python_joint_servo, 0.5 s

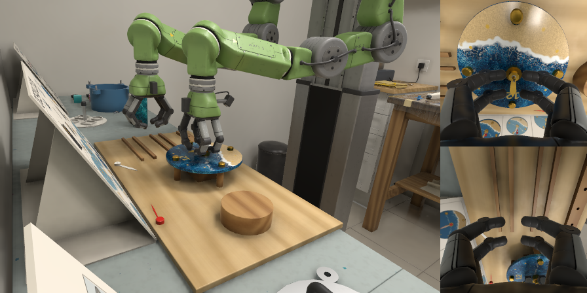R joints -10 4 54 48 129 136 -41, 551 -116 89, 0 0 -100, -100 0 0, 23, tips 18 -20 130, 18 19 131, -18 19 131, -18 -19 130. L joints -16 -15 78 37 42 -124 -31, 499 82 75, 1 2 -100, 1 100 2, 23, tips 18 20 130, 18 -19 130, -18 -19 131, -18 19 131. Torso joints 729. Base. Camera 851 661 340, -54 -76 -35, -83 56 6
right.servo_j([-0.175, 0.072, 0.943, 0.843, 2.251, 2.366, -0.710])
right.gripper.move(0.023)
right.move_thumb(0.018, -0.020, 0.130)
right.move_index(0.018, 0.019, 0.131)
right.move_middle(-0.018, 0.019, 0.131)
right.move_ring(-0.018, -0.019, 0.130)
left.servo_j([-0.282, -0.255, 1.355, 0.647, 0.730, -2.160, -0.548])
left.gripper.move(0.023)
left.move_thumb(0.018, 0.020, 0.130)
left.move_index(0.018, -0.019, 0.130)
left.move_middle(-0.018, -0.019, 0.131)
left.move_ring(-0.018, 0.019, 0.131)
torso.move(0.729)
base.move(0.000, 0.000, 0.000)

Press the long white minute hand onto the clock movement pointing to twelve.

right.servo_j([-0.195, 0.211, 0.864, 0.686, 2.372, 2.183, -1.255])
right.move_middle(-0.018, 0.018, 0.131)
left.servo_j([-0.282, -0.256, 1.356, 0.648, 0.731, -2.161, -0.548])
left.move_middle(-0.018, -0.020, 0.131)
